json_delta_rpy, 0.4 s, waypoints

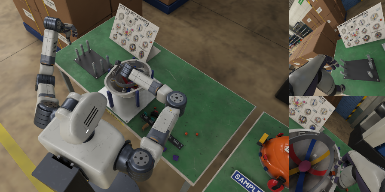R 597 71 964, 0 0 -100, 96 -26 0, 13, tips 15 26 124, 16 64 127, 7 44 73, -10 39 63, -22 40 57. L 600 551 1094, 0 0 -100, -96 -26 0, 55, tips 15 -12 125, 24 -82 126, 6 -82 125, -10 -40 66, -22 -39 59. Base. Camera -177 -377 2113, 50 27 -83, 47 -88 0

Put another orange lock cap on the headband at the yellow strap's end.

{"right": {"position": {"x": -5.8, "y": -33.1, "z": 8.8}, "rotation": {"roll": 0.4, "pitch": 0.1, "yaw": 6.4}, "grip": 0.18, "thumb": {"thumb_x": 0.2, "thumb_y": -1.8, "thumb_z": 0.0}, "index": {"index_x": -1.0, "index_y": 5.5, "index_z": -1.4}, "middle": {"middle_x": 0.0, "middle_y": 0.3, "middle_z": 0.6}, "ring": {"ring_x": 0.0, "ring_y": 0.3, "ring_z": 1.8}, "little": {"little_x": 0.2, "little_y": -0.9, "little_z": 2.2}}, "left": {"position": {"x": 0.0, "y": 0.0, "z": -0.2}, "grip": 0.58, "thumb": {"thumb_x": 0.1, "thumb_y": 0.5, "thumb_z": 0.0}, "index": {"index_x": 0.0, "index_y": 0.1, "index_z": 0.0}, "middle": {"middle_x": 0.0, "middle_y": 0.2, "middle_z": 0.0}, "ring": {"ring_x": -0.1, "ring_y": -0.1, "ring_z": -0.5}, "little": {"little_x": 0.2, "little_y": 0.0, "little_z": 0.1}}, "base": {"forward": 0.0, "left": -0.1, "turn_left": 0.0}}
